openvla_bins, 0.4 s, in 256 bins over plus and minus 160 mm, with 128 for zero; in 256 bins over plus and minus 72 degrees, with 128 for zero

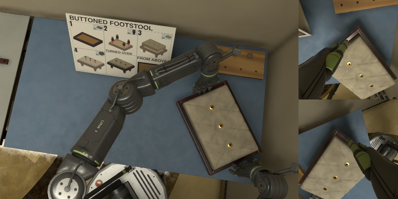R 328 175 1005, -32 -69 65, 20 62 76, 25, tips 55 104 75, 26 138 103, 4 151 105, -17 134 108, -40 123 85. L 251 -1 1036, 34 89 31, 18 26 -95, 20, tips 55 -104 75, 26 -133 107, 5 -144 111, -16 -138 104, -40 -123 85. Base. Camera 1236, 0 -18 -98

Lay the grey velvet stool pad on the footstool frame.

129 129 128 128 128 128 77 128 128 128 129 131 125 128 128 127 127 137 120 128 128 128 128 128 128 128 128 128 70 128 128 128 129 121 122 127 122 122 126 124 124 128 128 128 128 128 128
